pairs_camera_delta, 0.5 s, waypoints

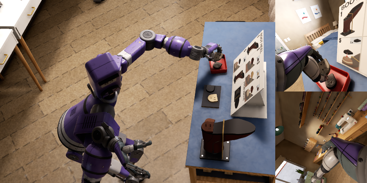R 35 243 1306, 96 -5 -27, -10 85 -52, 96, tips 15 -12 123, 21 106 124, 4 106 125, -13 107 122. L 482 -217 2177, 47 44 76, -48 86 -20, 48, tips 16 -14 125, 24 -78 125, 6 -78 125, -10 -43 56. Base. Camera 1711, -17 -62 -77

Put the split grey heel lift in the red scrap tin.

R: position x=+0 y=+0 z=+0 | L: position x=+6 y=+20 z=+24 rotation rx=-7.1 ry=-12.3 rz=+11.5 grip=-15 thumb thumb_x=+2 thumb_y=-24 thumb_z=-5 index index_x=-1 index_y=+12 index_z=-2 middle middle_x=-1 middle_y=+11 middle_z=-3 ring ring_x=+0 ring_y=+0 ring_z=+0 | base forward=+0 left=+0 turn_left=+0.0
